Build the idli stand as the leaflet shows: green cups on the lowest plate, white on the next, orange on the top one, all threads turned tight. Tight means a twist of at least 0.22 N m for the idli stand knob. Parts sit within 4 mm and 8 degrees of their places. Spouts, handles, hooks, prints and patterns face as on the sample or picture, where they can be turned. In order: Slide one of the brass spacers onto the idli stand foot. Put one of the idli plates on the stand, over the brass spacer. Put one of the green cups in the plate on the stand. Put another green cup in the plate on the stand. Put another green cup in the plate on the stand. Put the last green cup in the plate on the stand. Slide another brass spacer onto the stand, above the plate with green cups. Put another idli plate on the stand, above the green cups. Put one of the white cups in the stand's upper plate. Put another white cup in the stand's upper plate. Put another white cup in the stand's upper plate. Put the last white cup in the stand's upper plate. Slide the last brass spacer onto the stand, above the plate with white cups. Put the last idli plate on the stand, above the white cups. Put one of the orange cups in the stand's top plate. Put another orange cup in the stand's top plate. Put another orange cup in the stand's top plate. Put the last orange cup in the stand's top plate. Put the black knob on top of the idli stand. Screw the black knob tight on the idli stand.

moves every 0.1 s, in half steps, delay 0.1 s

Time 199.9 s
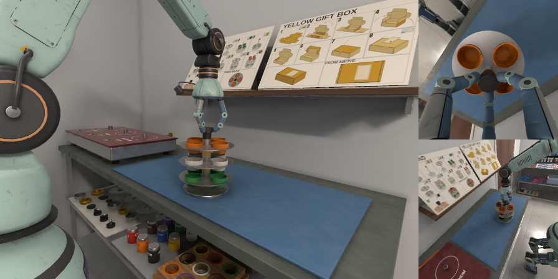C509 R497514424501600501560499580034t500475646i521512646m480514646e448413362

R500500498500608500500
R498500498500608500500
R498500498500610500500
R498500498500610500500
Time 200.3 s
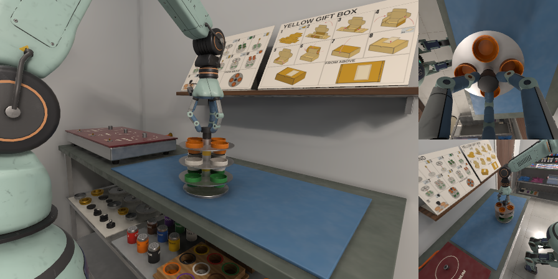C509 R497514424500600500600500508034t500475646i522512646m480514646e448413363

R498500498500608500500
R498500500500608500500
R498500500500608500500
R498500500500610500500
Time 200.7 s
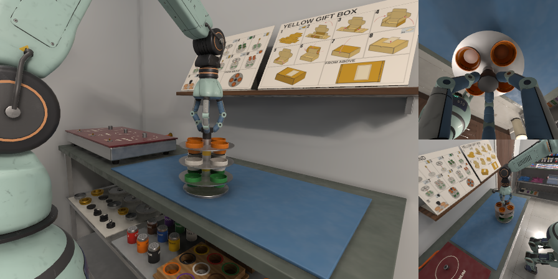C509 R497514424500600500573501432034t500475646i522512646m480514646e448413363

R498500500500608500500
R498500500500606500500
R498500500500594500500
R498500500500578500500
